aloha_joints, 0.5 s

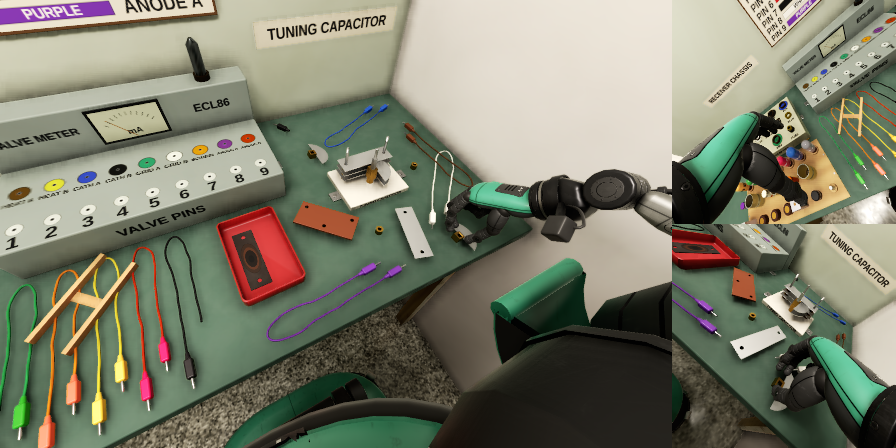R joints 104 137 -116 133 93 -42 -25, 274 -416 836, 1 11 -99, 97 23 3, 22, tips 15 28 124, 24 65 125, 6 65 125, -10 40 66, -21 39 60. L joints 85 127 -52 140 105 -65 20, 320 378 1071, 0 0 -100, -100 0 0, 96, tips 15 12 123, 21 -106 124, 4 -106 125, -13 -107 122, -28 -104 102. Torso joints 223. Base. Head -28 47. Camera 133 -37 1262, 49 -32 -81, -46 -89 7
[1.482, 2.225, -0.904, 2.448, 1.827, -1.138, 0.344, 1.00, 0.015, 0.012, 0.123, 0.021, -0.106, 0.124, 0.004, -0.106, 0.125, -0.013, -0.107, 0.122, -0.028, -0.104, 0.102, 1.815, 2.398, -2.017, 2.317, 1.628, -0.732, -0.435, 0.23, 0.015, 0.028, 0.124, 0.024, 0.065, 0.125, 0.006, 0.065, 0.125, -0.010, 0.040, 0.066, -0.021, 0.039, 0.060, 0.223, 0.000, 0.000, 0.000, -0.481, 0.820]

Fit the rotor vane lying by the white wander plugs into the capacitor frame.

[1.481, 2.224, -0.904, 2.448, 1.827, -1.138, 0.345, 1.00, 0.015, 0.012, 0.123, 0.021, -0.106, 0.124, 0.004, -0.106, 0.125, -0.013, -0.107, 0.122, -0.028, -0.104, 0.102, 1.829, 2.372, -2.050, 2.277, 1.666, -0.733, -0.523, 0.23, 0.015, 0.028, 0.124, 0.024, 0.065, 0.125, 0.006, 0.066, 0.125, -0.010, 0.040, 0.067, -0.021, 0.039, 0.060, 0.223, 0.000, 0.000, 0.000, -0.481, 0.820]
